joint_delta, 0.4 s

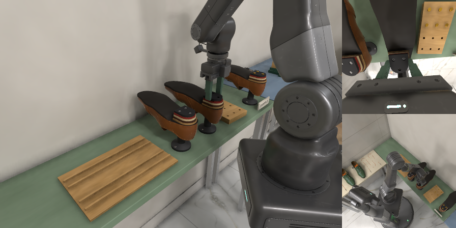R joints 49 28 112 0 40 -10, 244 -306 158, 0 1 -100, -63 -78 -1, 50. Torso joints 508. Camera 305 465 519, 10 -86 -50, -99 -12 0

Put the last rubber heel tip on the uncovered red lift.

R502501504501495498490
